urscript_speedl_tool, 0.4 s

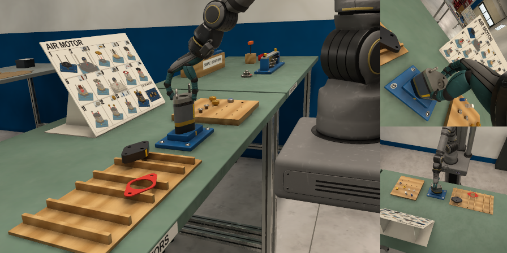R -29 192 904, 2 100 4, -92 0 39, 46, tips 13 9 105, 18 67 105, 4 68 106. Base. Camera 306, -2 29 96, 100 5 0

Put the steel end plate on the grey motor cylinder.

speedl(in_tool([-0.002, 0.001, 0.014, 0.00, 0.00, 0.00]), a=5)
rq_move(156)
set_thumb([0.000, 0.000, 0.000])
set_index([0.000, 0.000, 0.000])
set_middle([0.000, 0.000, 0.000])
set_base([0.000, 0.000, 0.000])
